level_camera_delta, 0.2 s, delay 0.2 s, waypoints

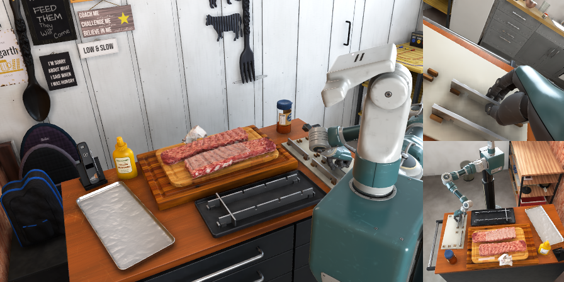R 418 797 1174, 2 98 22, 93 -10 34, 0, tips 15 40 124, 23 55 125, 6 55 125, -10 40 63, -21 40 56. Base. Camera 826, -4 48 88, 100 8 0

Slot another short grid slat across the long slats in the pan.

R499461499500500500501t502515494i498492497m500492496r500500495l501501499 B500500500
